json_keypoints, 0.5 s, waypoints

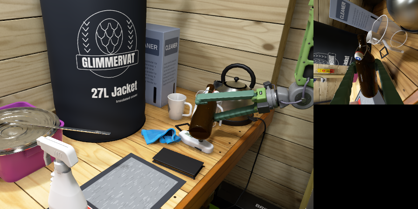R 612 -225 139, 89 28 -35, -20 -45 -87, 75. Camera 212 603 584, 54 -72 -43, -79 -61 3
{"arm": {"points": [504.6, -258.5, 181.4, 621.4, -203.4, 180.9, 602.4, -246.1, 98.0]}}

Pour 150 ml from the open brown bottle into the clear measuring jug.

{"arm": {"points": [508.3, -269.1, 190.7, 622.6, -216.7, 184.0, 600.8, -233.7, 112.8]}}
